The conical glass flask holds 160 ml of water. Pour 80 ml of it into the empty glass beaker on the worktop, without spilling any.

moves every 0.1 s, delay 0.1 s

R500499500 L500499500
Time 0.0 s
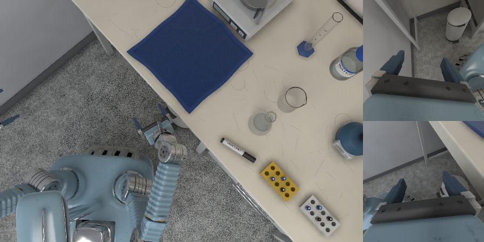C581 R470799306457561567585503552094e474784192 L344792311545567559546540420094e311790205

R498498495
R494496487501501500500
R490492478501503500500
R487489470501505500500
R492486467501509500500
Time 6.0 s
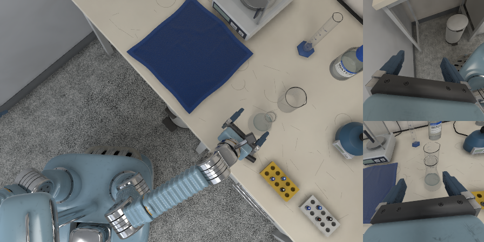C581 R558750291558552562573500431094e461752217 L344771311545567559546540420094e311769205

R505506499
R511515498
R517522499
R521524502
R522525508
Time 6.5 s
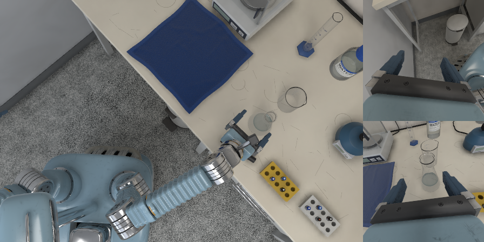C581 R562757291558552562573500431094e464752217 L344771311545567559546540420094e311769206

R522523511
R519518512
R515514512500500500491
R511510511
R508506508 L500499499
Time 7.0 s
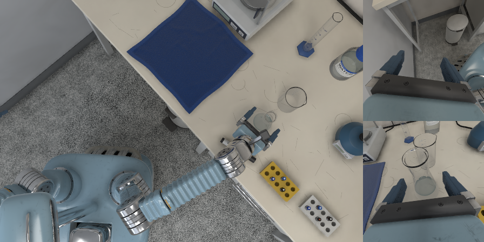C581 R572767296558553562573500431087e470753221 L344771311545567559545540420094e311769206

R504502504500500500500
hold
hold
R499498499500500500460
R500499499500500500460
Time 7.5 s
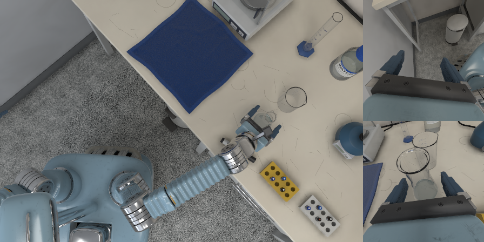C581 R574769299558553562573500431085e472753222 L344771311545567559546540420094e311769205

R500499499500500500460
R500499500500500500460
R500498499500500500490
R499498500500500500490
R499498500500500500490
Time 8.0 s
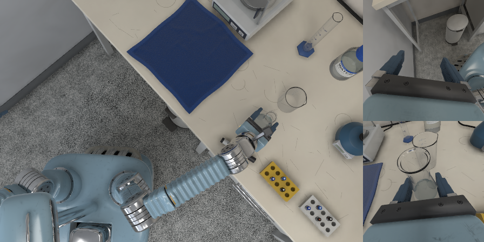C581 R574769299558553562573500431060e472753222 L344771311545567559546540420094e311769205

hold
R500498499
hold
hold
hold
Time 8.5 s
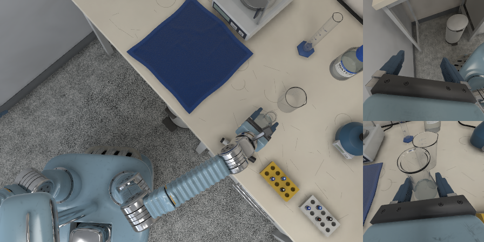C581 R574769299558553562573500431060e472753222 L344771311545567559546540420094e311769205

hold
hold
hold
hold
R499498499
R499497498
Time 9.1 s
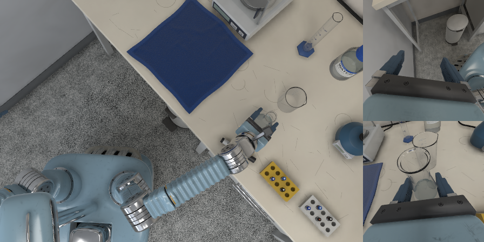C581 R574769299558553562573500431060e472753222 L344771311545567559546540420094e311769205

hold
hold
hold
R500493499
R502487499499500499500
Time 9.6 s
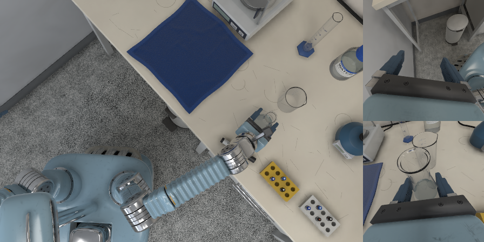C581 R574769298558553562573500431060e472753222 L344771311545567559545540420094e311769205

R506481497496501498500
R511479495494502497500
R515480492491502495500
R517484492489502494500
R519488490487502494500
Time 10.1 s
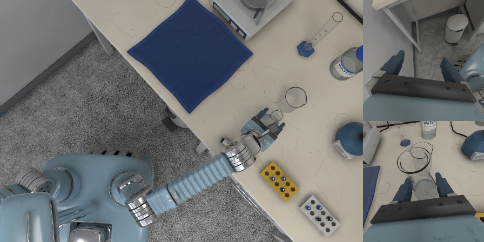C581 R579761296562556554571488431060e477754228 L344771311545567559546540420094e311769205

R519491489486503493500
R518494489485502492500
R517495490484502492500
R517497492484502493500
R517499494484502493500
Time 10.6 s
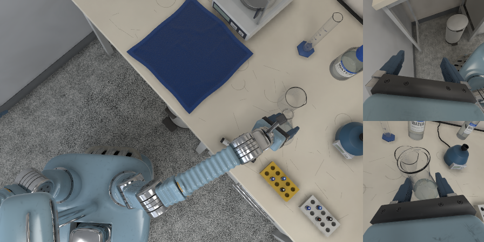C581 R589758292572560536565461435060e485756234 L344771311545567559546540420094e311769205

R516501496484502493500
R516501498484502493500
R515501499485502494500
R514501501486502494500
R511501502488502495500
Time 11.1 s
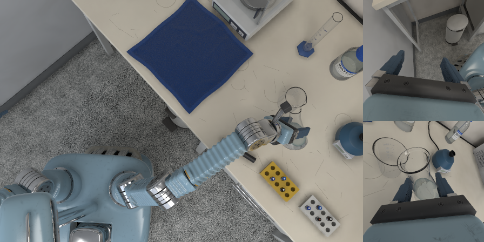C581 R598759291579558517557437447060e492759240 L344771311545567559545540420094e311769205

R510500503490501496500
R507499502492501497500
R505498502494501497500
R502498501
hold
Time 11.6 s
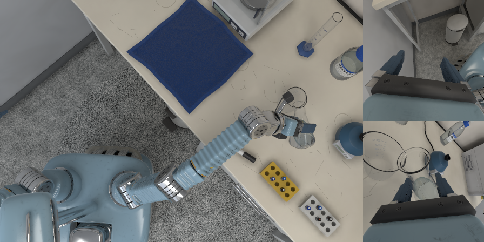C581 R602760292583555507552427456060e496762243 L344771311545567559545540420094e311769205

R499497498
hold
R499497499499500500500
R499497499
hold
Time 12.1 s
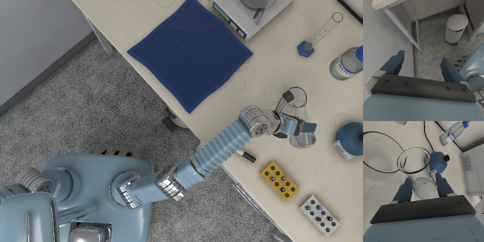C581 R602760292583555506552426456060e496762244 L344771311545567559545540420094e311769205

hold
R503498501496500498500
R506499502492500497500
R509500504489501496500
R509498504487501495500
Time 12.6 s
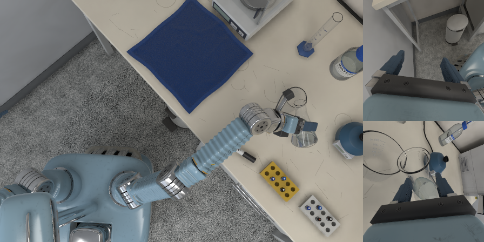C581 R604761293585553502550422462060e499764247 L344771311545567559545540420094e311769205

R507498502485501494500
R504495500484500494500
R501492499484500494500
R499490499485500494500
R499490498485500494500
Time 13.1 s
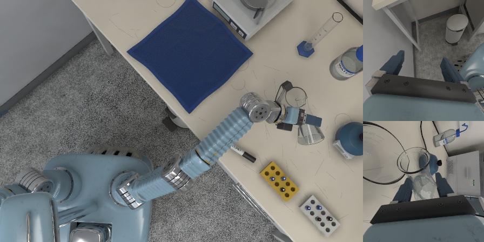C581 R607760294589544489542411482060e501766251 L344771311545567559545540420094e311769205

R499490497486500495500
R500492497490500497500
R500494496494500498500
R500496496496500498500
R499496496
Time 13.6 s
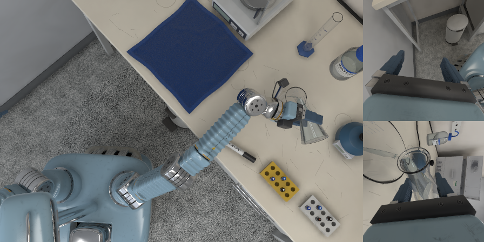C581 R607757293592534481535406502060e500766252 L344771311545567559545540420094e311769205

R499496498498500499500
hold
hold
R499497499499500500500
R499497499498500499500
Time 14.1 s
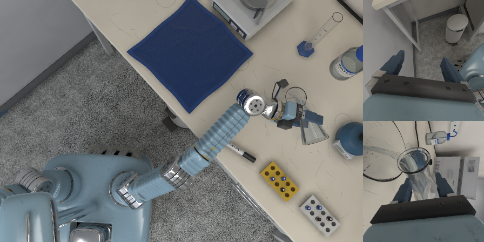C581 R607756293593532480534406504060e500765252 L344771311545567559545540420094e311769205

hold
R499497499499500499500
R499496499499500500500
R499496499498500500500
hold
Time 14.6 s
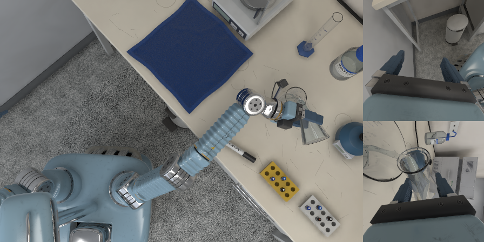C581 R607756293593531480533406506060e500765252 L344771311545567559545540420094e311769205

R499497499499500499500
R499497499499500499500
R499497499499500499500
R499497499499500499500
R499496499
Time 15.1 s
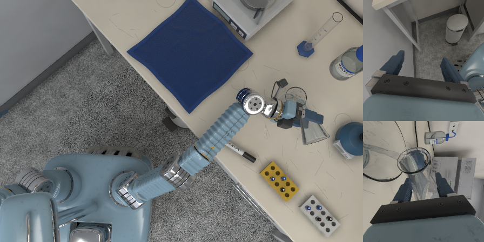C581 R607756293593530479532406509060e500765252 L344771311545567559545540420094e311769205

R499496499499500500500
R499497499498500500500
R499497499498500499500
hold
R499496499499500499500
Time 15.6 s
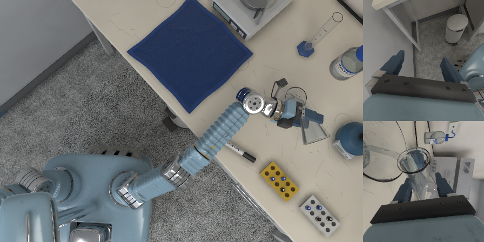C581 R607755293593529478531406511060e500766252 L344771311545567559545540420094e311769205

hold
R499497500499500500500
R499497499499500500500
R499497499499500499500
R499496499499500499500
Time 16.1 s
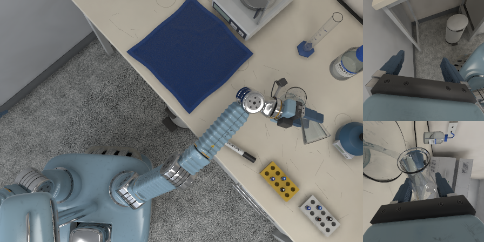C581 R607755293593528478531406512060e500766252 L344771311545567559545540420094e311769205

R499496499499500499500
hold
R499498499500500500500
R499501498504500502500
R499504498510500503500
